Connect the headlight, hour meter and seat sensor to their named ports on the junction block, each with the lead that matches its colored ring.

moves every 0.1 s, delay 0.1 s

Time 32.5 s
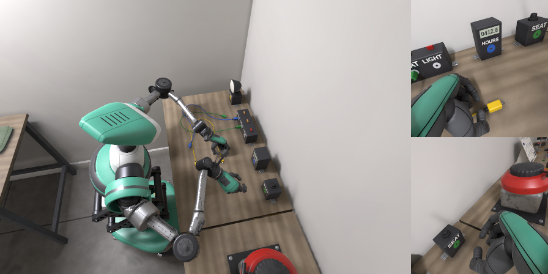C555 R543755363563571532545500411007t518531606i518563608m506544574r490540566l478539560e484735289 L522794423509590457402500480007t518469606i518437608m506457574r490460566l478461560e438738504

L500516497
L500511500
L499507500
hold
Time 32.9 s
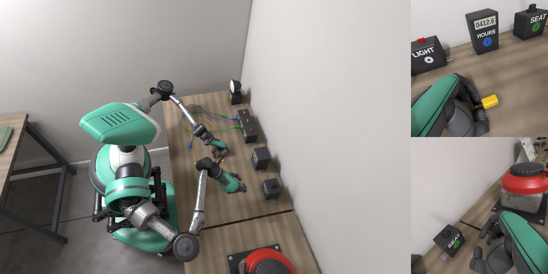C555 R543755363563571532545500411007t518531606i518563608m506544574r490540566l478539560e484735289 L522799421509590457402500480007t518469606i518437608m506457574r490460566l478461560e439742503

hold
L500503500500500501500t499500501
hold
hold
Lt499500501i499499500
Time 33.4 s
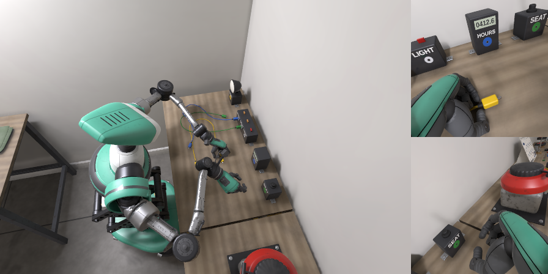C555 R543755363563571532545500411007t518531606i518563608m506544574r490540566l478539560e484735290 L522799421509590457402500480007t518469606i518437607m506457574r490460566l478461560e440742503

L499502500
Li499499501
L499501501t500496501i501504501
hold
Lt500496500i501505500
Li500505500
